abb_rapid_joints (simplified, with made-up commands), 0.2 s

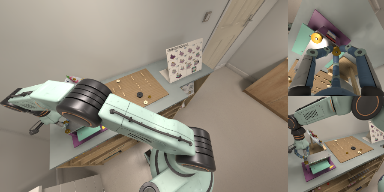R joints -49 54 55 -5 68 37, 432 500 123, 0 0 -100, 97 23 0, 19, tips 0 -16 146, 16 10 146, -15 9 146. Torso joints 309. Base. Camera 33 176 691, 50 -27 -82, -47 -88 0
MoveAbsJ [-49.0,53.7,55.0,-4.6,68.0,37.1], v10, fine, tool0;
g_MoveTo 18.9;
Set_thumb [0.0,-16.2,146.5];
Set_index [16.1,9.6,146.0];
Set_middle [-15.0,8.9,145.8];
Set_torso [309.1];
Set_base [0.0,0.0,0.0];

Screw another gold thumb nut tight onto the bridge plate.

MoveAbsJ [-49.1,54.0,54.3,-4.5,68.3,64.4], v20, fine, tool0;
g_MoveTo 4.0;
Set_thumb [0.0,-1.1,139.2];
Set_index [0.0,0.4,136.6];
Set_middle [0.3,-1.0,136.6];
Set_base [0.1,0.0,0.0];
